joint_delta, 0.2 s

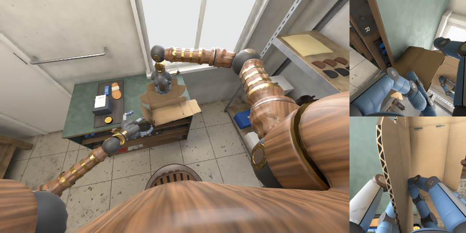R joints 29 79 -95 94 78 -86 -69, 694 -62 180, 0 0 -100, -71 71 0, 5, tips 0 -14 178, 11 0 177, 1 11 177, -10 -3 177. L joints 92 54 -137 129 -3 -34 -73, 547 133 82, 72 -46 -53, 68 62 39, 159, tips 0 83 179, -26 0 114, 0 -96 179, -17 -8 181. Torso joints 373. Base. Camera 100 -13 841, 48 -11 -87, -22 -98 0

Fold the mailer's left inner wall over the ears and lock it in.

R499496496496498503500495t500509496i487500493m499489494r512502493 L499464499495462493495501t500500500i500500500m500500500r502508498 B500500500
